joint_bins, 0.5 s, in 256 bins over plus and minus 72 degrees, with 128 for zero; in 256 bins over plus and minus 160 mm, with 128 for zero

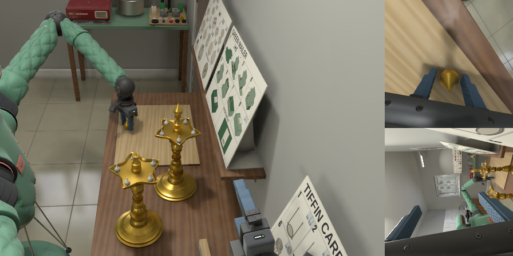R joints 127 79 -97 62 0 98 -160, 625 -750 534, 15 99 7, 17 4 -99, 110. L joints 124 55 -126 129 100 -73 88, 594 244 33, 0 0 -100, -38 93 0, 47. Torso joints 467. Camera 338 -1176 1087, 31 74 -59, 94 -34 5

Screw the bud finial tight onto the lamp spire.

128 128 128 128 128 128 128 255 128 128 128 128 128 128 128 0 128
